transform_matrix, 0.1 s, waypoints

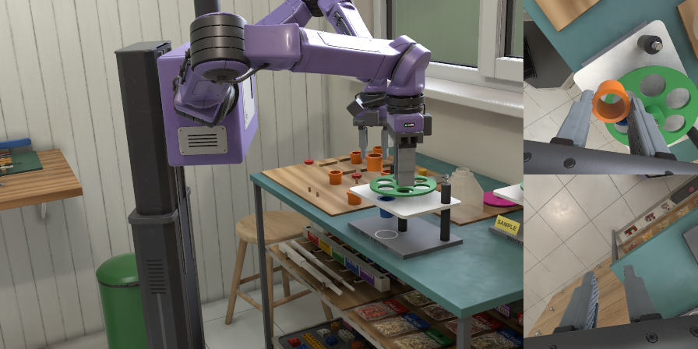R 455 -355 266, 0 -1 -100, -6 100 -1, 32. L 428 41 200, 0 1 -100, 97 -24 -1, 42. Base. Camera 324 -1486 634, -11 95 -30, 99 10 -7
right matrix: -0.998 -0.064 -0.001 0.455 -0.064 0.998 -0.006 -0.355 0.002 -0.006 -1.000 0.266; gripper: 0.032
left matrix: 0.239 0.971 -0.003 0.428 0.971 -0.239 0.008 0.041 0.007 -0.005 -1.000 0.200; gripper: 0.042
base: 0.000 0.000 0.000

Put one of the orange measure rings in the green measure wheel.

right matrix: -0.998 -0.062 0.005 0.455 -0.062 0.998 -0.003 -0.355 -0.005 -0.003 -1.000 0.266
left matrix: 0.297 0.955 -0.004 0.446 0.955 -0.297 0.007 -0.020 0.006 -0.006 -1.000 0.208; gripper: 0.032
